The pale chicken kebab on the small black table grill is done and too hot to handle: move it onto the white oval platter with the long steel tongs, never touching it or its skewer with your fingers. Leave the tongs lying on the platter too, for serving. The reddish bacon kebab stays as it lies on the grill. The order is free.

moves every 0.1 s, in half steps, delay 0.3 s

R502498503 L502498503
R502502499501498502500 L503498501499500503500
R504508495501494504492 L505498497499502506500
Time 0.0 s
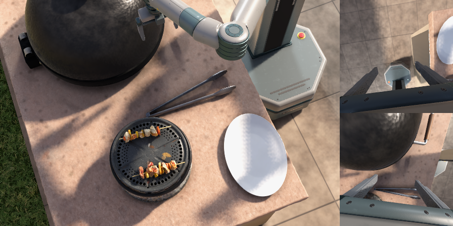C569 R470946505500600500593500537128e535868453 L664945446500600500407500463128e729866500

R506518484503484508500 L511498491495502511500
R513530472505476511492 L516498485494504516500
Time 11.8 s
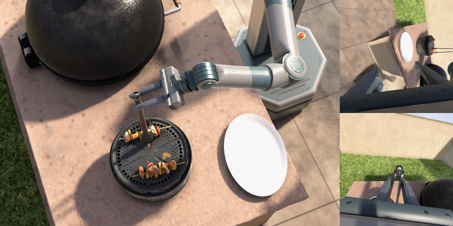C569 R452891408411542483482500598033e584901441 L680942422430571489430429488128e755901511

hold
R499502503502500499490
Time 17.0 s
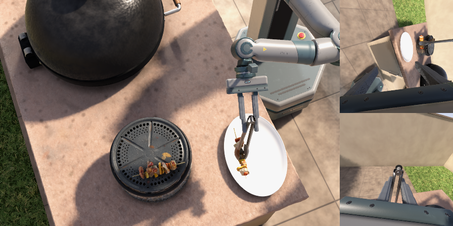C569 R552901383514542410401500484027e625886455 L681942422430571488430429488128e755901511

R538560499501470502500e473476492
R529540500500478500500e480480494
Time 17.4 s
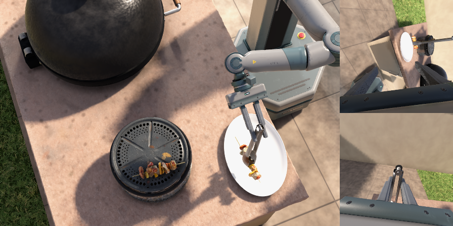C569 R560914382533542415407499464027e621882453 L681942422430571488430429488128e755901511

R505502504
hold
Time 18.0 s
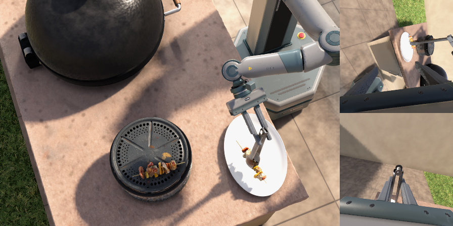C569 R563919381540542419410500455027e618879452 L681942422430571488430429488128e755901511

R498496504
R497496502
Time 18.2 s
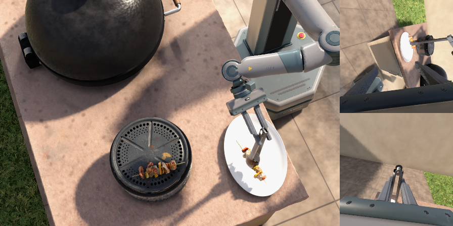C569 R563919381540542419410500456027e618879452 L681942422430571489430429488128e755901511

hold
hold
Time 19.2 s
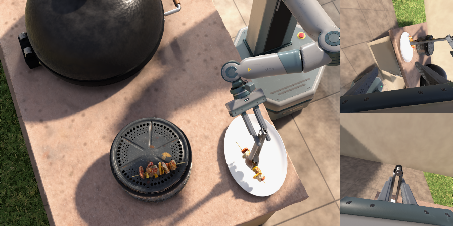C569 R563921381540542419410500455027e617879452 L681942422430571489430429488128e755901511

R499528506e484480498
R501520504e487484499
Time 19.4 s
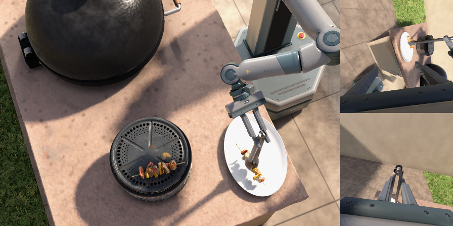C569 R563926381540542419410500456027e616877452 L681942422430571489430429488128e755901511

Re493488500
R502500503500500500510
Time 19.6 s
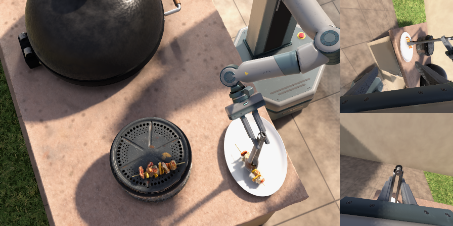C569 R563930381540542419410500456027e614875452 L681942422430571489430429488128e755901511

R501498504500500500505
hold
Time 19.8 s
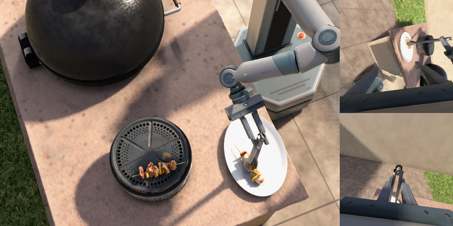C569 R563931381540542419410500456027e613874452 L680942422430571489430429488128e755901511

hold
hold
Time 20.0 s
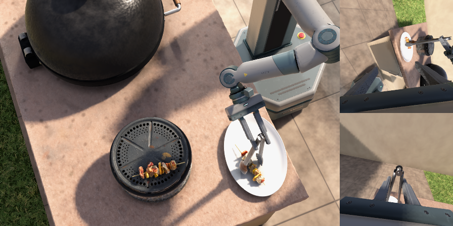C569 R563931381540542419410500456034e613873452 L681942422430571488430429488128e755901511

hold
hold
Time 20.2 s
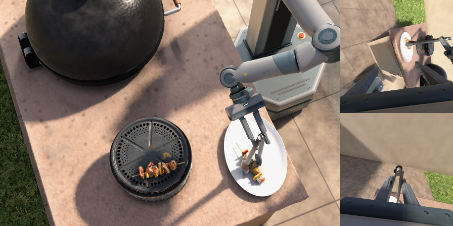C569 R563931381540542419410500456034e613873452 L681942422430571488430429488128e755901511

hold
hold
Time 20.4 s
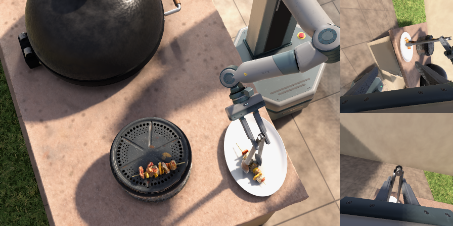C569 R563931381540542419410500456034e613873452 L681942422430571488430429488128e755901511

R499492503e497490502
R499478503e490464507
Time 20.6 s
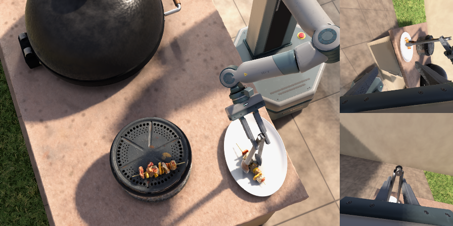C569 R563931381540542419410500456034e613873452 L681942422430571488430429488128e755901511

R499450503e491440515
R501418504e498430523
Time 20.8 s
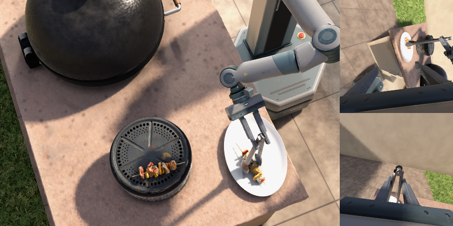C569 R563931381540542419410500456034e613873452 L681942422430571488430429488128e755901511

R499406517e506436527
R503412537e511444528
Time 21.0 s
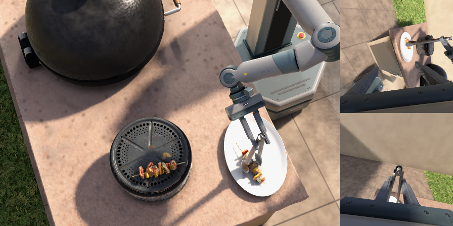C569 R563929381540542419410500456034e612868453 L681942422430571489430429488128e755901511

R504436564500498500500e512452526
R505466595e498436530
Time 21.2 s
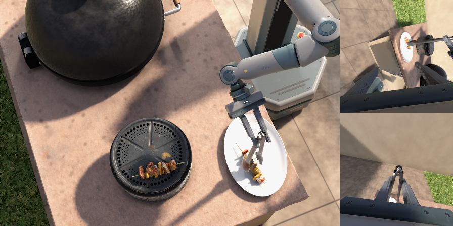C569 R563921381540542419410500456034e612861455 L680942422430571489430429488128e755901511

R504490615e476412537 L499498503
R503504628500498500500e458400542
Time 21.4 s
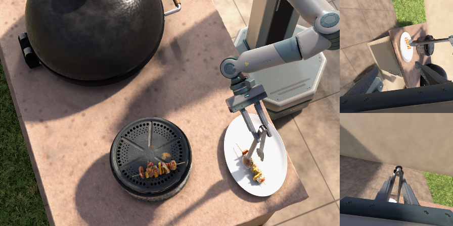C569 R563914386540542419410500455034e613856458 L681942422430571489430429488128e755901511

R500518624500496500500e457436521
R494536614e462494489
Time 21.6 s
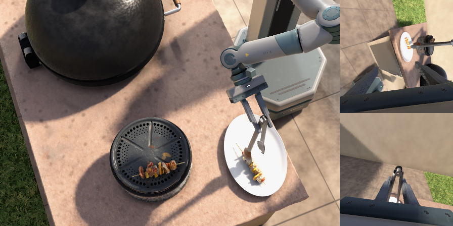C569 R563913395540542419411500455034e612849461 L681942422430571489430429488128e755901511

R489556589e465536465
R490570557e466554455
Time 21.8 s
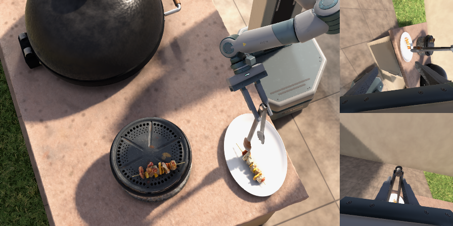C569 R564914407541542419411500455034e608841464 L681942422430571489430429488128e755901511

R499572520e479556461
R512562485503498501500e507550474
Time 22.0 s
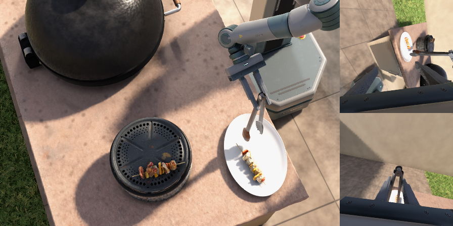C569 R563917414541542419411500454034e606841463 L681942422430571488430429488128e755901511

R529548452506500501500e542538494
R545532427508500504500e568524513
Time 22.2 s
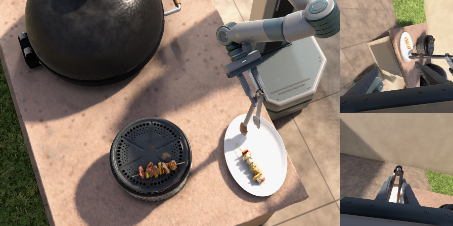C569 R562923418541542419411500454034e603845460 L681942422430571489430429488128e755901511

R558522409512500507500e581516525
R563522399514500507500e584516529
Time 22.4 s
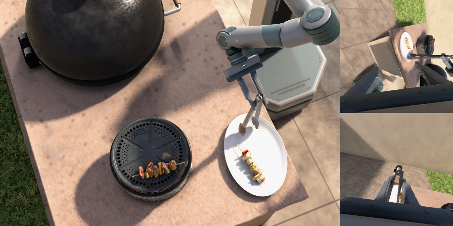C569 R564930414542544420411500454034e604852456 L680942422430571489430429488128e755901511

R562526394515500509500e576522524
R559530394515502509500e565530519
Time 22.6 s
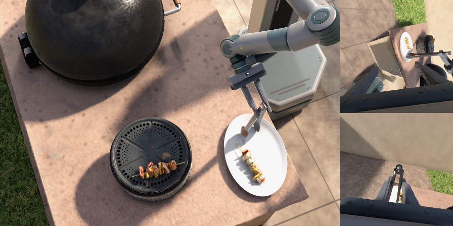C569 R569932406541546422411500453034e610853458 L680942422430571488430429488128e755901511

R557536398513502508500e553536511
R555544402513502508500e540544502
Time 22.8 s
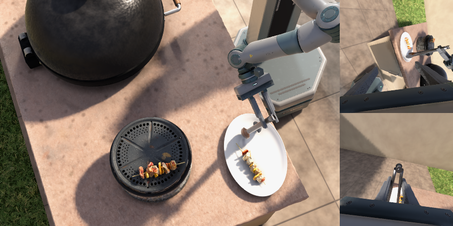C569 R574935397540551424412501453034e617854460 L681942422430571488430429488128e755901511

R553554405515502509500e530550495
R552562408515502509500e521558488
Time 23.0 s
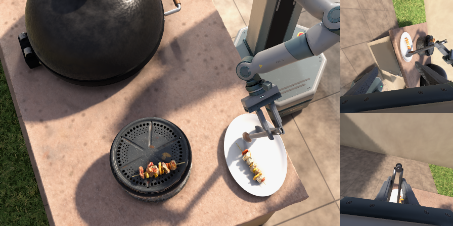C569 R579938387539556427412500453034e621857462 L681942422430571489430429488128e755901511

R548572413515502509500e512564482
R545582420515502509500e505570478
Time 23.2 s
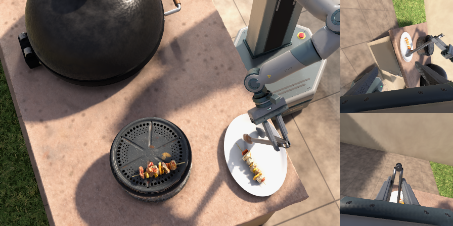C569 R583941380538559429412500453034e623858462 L681942422430571488430429488128e755901511

R541590428517500511500e498574475
R535600436517500511500e492582474
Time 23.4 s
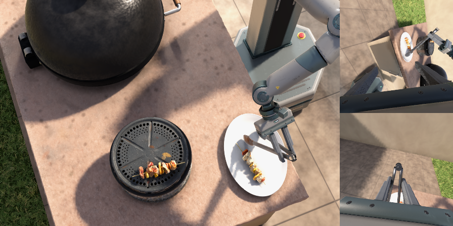C569 R588947372536564432412501453034e625863461 L681942422430571488430429488128e755901511

R528608448517502511500e486588471
R521614460517502511500e479586471
